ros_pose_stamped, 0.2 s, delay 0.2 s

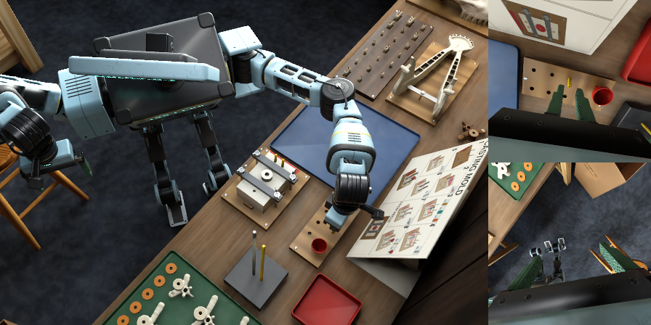R 380 -323 280, 0 0 -100, 0 -100 0, 110. L 644 329 88, -1 0 -100, 56 -83 -1, 22. Base. Camera 1016 -54 1201, -50 16 -85, 32 95 -1
right_pose: {position: {x: 0.3800, y: -0.3225, z: 0.2798}, orientation: {x: 1.000, y: 0.000, z: 0.001, w: 0.000}}
right_gripper: {position: 0.1100}
left_pose: {position: {x: 0.6437, y: 0.3288, z: 0.0884}, orientation: {x: -0.956, y: -0.292, z: 0.002, w: 0.003}}
left_gripper: {position: 0.0225}
base: {forward: 0.0000, left: 0.0000, turn_left: 0.000}

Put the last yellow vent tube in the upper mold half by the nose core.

right_pose: {position: {x: 0.3801, y: -0.3224, z: 0.2797}, orientation: {x: 1.000, y: 0.000, z: 0.001, w: 0.000}}
left_pose: {position: {x: 0.6433, y: 0.3293, z: 0.0534}, orientation: {x: -0.956, y: -0.292, z: 0.002, w: 0.002}}
base: {forward: -0.0001, left: 0.0000, turn_left: 0.000}
